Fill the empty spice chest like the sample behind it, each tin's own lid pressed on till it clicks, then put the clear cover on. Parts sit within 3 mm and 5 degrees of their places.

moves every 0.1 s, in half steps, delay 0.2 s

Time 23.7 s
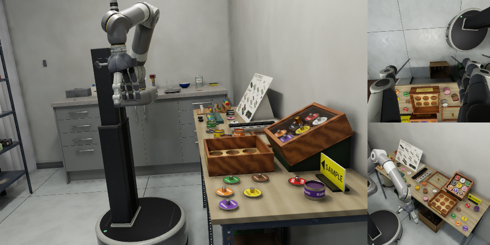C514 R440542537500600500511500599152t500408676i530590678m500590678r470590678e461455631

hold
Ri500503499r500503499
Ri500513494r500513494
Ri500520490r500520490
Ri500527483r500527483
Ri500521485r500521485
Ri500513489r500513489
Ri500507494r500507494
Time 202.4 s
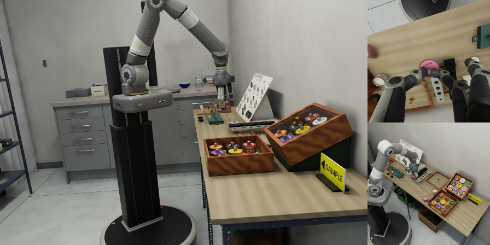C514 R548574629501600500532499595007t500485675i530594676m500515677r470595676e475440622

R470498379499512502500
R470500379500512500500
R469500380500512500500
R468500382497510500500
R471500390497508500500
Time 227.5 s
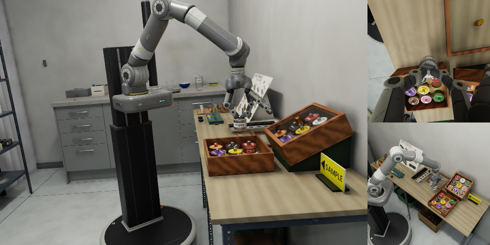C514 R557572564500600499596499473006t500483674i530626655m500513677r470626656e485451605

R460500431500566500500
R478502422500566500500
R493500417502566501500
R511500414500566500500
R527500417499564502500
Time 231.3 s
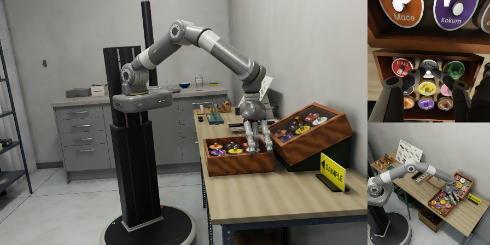C514 R563595524500600500500500400014t500480674i530626655m500517677r470626656e502482588

hold
Ri500499501
R499496502t500499501
R499478502
R502454504t500499500
R507428517
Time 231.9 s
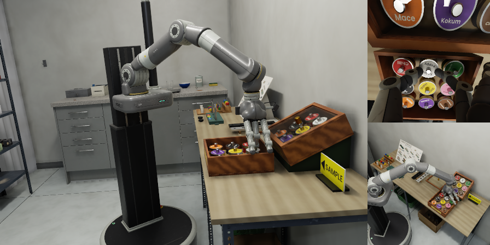C514 R563595524500600500500500400027t500474676i530625657m500524678r470625656e502481588

R516412533
R528420562
R539440587
R548462603
R552480608
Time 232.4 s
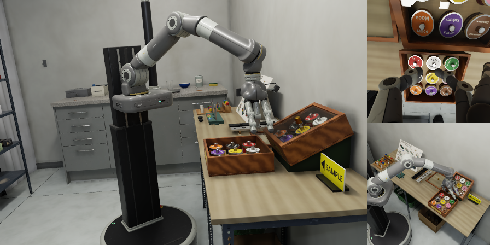C514 R566576532500600500500500400028t500473676i530625657m500525678r470625656e500471596

R552492611
R553498610
R556500609
R563500605
R573500595
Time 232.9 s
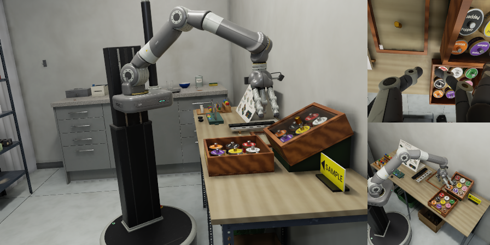C514 R581570561500600500500500400028t500473676i530625657m500525678r470625656e504465611

R581504584
R581514565
R574526546
R550542525
R525552511
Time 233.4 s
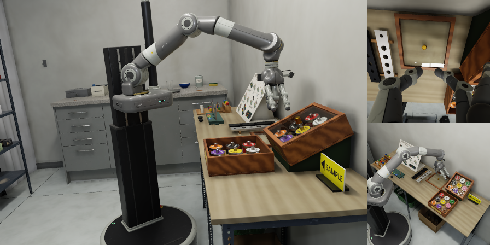C514 R601572586499600500500500400028t500473676i530625657m500525678r470625656e514474621

R510544504
R503530500
R498516499
R498506499
R500500500
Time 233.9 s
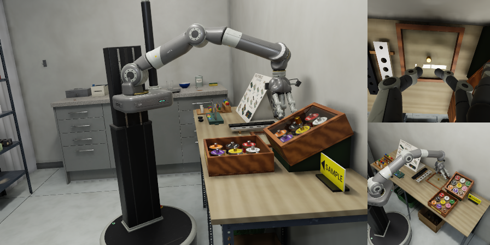C514 R609583589499600500500500400028t500473676i530625657m500525678r470625656e520485621

hold
hold
R500516500
R498536499
R500554500
R500560500
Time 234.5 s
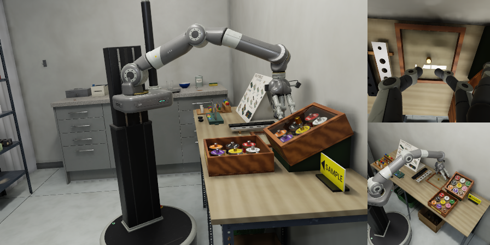C514 R609585589500600500500500400028t500473676i530625657m500525678r470625656e520485621

R500560500
R500552500
R500538500
R500524500
R500512500
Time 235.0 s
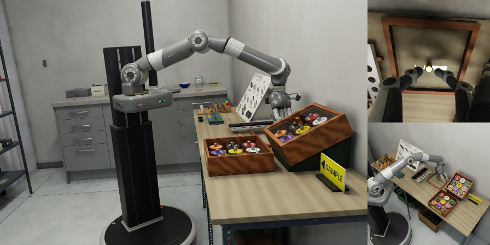C514 R609600589499600500500500400028t500473676i530625657m500525678r470625656e523493620

hold
hold
R498500499
hold
hold
Rt500504500m500497500
